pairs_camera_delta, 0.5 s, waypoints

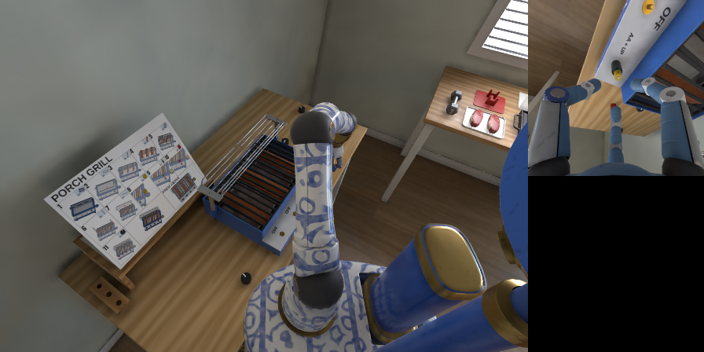R 232 -51 1140, -9 46 88, -83 -53 19, 50, tips 0 -33 147, 28 16 147, -29 16 146. Base. Camera 1020, 3 -63 -77

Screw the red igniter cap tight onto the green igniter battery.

position x=+0 y=+0 z=+0 rotation rx=+0.1 ry=+0.1 rz=+0.0 grip=-1 thumb thumb_x=+0 thumb_y=+0 thumb_z=+0 index index_x=+0 index_y=+0 index_z=+0 middle middle_x=+0 middle_y=+0 middle_z=+0 | base forward=-39 left=-31 turn_left=-0.1
